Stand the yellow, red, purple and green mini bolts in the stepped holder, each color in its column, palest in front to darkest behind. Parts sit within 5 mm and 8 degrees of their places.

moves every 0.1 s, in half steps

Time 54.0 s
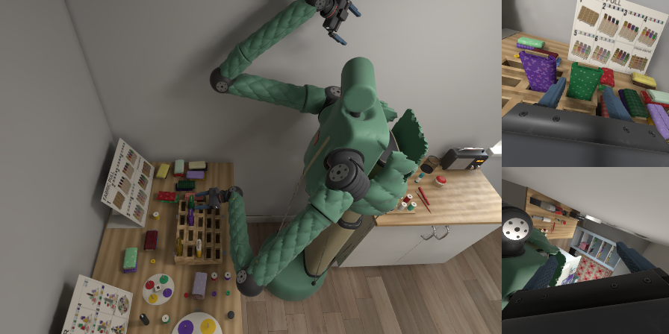C549 R613625556584552516535426558110e486688544 L456834475405531493493500600070e526790356

L541498583492510492500e474518559
L524510607481524480500e457504567
L507514617470538468500e439480567
L492516610466544458500e427458561
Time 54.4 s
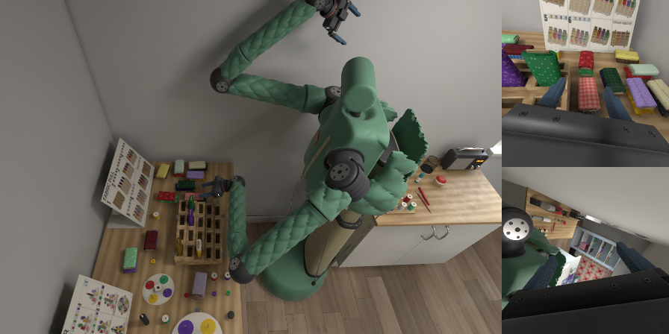C549 R613625557584552516535426558110e486688544 L459836496412546505514515598070e519791368

L485516608463548455506e421448567
L478514605463550455500e416438576
L474512604463550455500e415430586
L468508597463548455500e418426594
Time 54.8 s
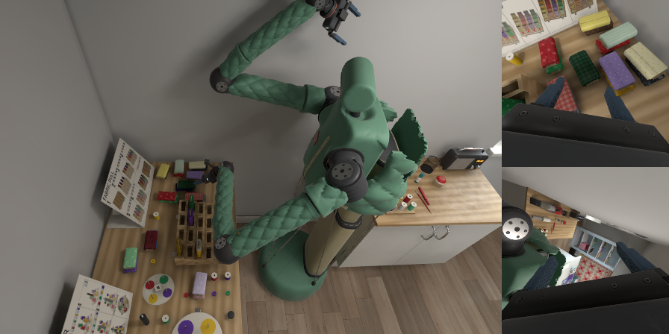C549 R613625556584552516535426558110e486688544 L454840517434574516552529581076e502779383

L465508592463546455500e426428602
L458506587463546455500e433428613
L456504577466546456500
L452500570468544458500
